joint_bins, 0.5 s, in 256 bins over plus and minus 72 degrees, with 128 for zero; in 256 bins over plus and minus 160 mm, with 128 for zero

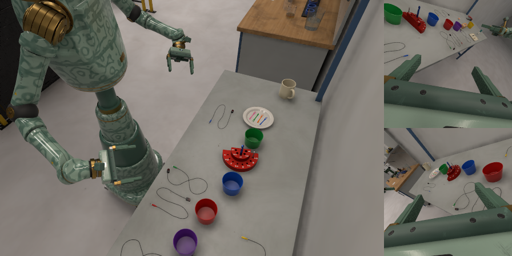R joints -33 24 37 88 -82 69 -95, 278 -473 261, 86 41 -30, 30 -89 -35, 110. L joints 13 35 -36 88 120 -60 134, 393 101 258, 16 -90 -40, -89 -30 34, 110. Torso joints 634. Base. Camera 541 -971 1033, -6 66 -75, 100 7 -2

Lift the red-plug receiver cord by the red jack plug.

128 128 128 128 128 128 128 255 128 128 128 128 128 128 128 255 128 180 141 128
